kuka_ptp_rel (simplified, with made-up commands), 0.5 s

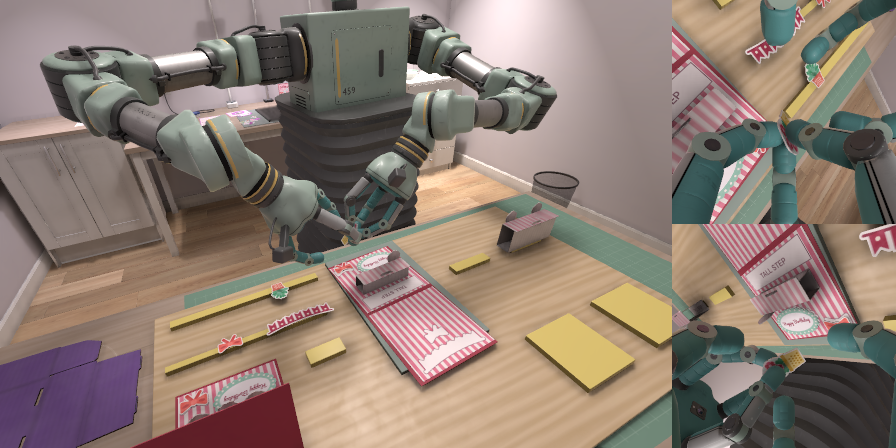R joints 95 71 -108 106 -73 66 -24, 433 -271 143, 2 64 -77, -90 -32 -29, 68, tips 0 -40 142, 37 22 144, -37 22 144. L joints 72 5 -83 97 -121 65 -30, 411 -219 131, -5 -66 -75, -16 -73 66, 2, tips 0 10 145, 6 -4 145, -8 -4 145. Torso joints 387. Base. Camera 850 -472 459, -76 37 -53, 47 88 -6

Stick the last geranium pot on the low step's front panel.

R: PTP_REL {A1 2.40, A2 -27.33, A3 -11.76, A4 -18.65, A5 -14.22, A6 11.64, A7 14.34}
R: GRIP(75.8)
R: SET_thumb({thumb_x 0.0, thumb_y -1.7, thumb_z 0.9})
L: PTP_REL {A1 14.91, A2 -8.18, A3 -12.36, A4 -4.93, A5 8.34, A6 9.95, A7 -36.84}
L: GRIP(0.0)
